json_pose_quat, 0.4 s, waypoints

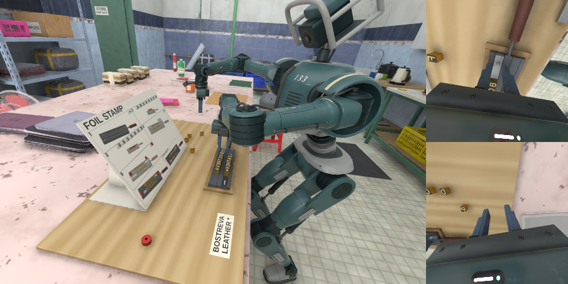R 452 -321 119, 0 0 -100, 0 -100 0, 32. L 354 -9 54, 1 -1 -100, -97 26 -1, 25. Base. Camera 478 714 480, -9 -87 -48, -100 7 6
{"right": {"position": [0.452, -0.321, 0.119], "rotation": [0.001, 1.000, -0.002, 0.001], "gripper": 0.032}, "left": {"position": [0.354, -0.009, 0.054], "rotation": [0.002, -0.609, 0.793, -0.004], "gripper": 0.025}, "base": [0.000, 0.000, 0.000]}

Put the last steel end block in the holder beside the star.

{"left": {"position": [0.304, -0.053, 0.089], "rotation": [0.002, -0.617, 0.787, -0.005], "gripper": 0.032}}
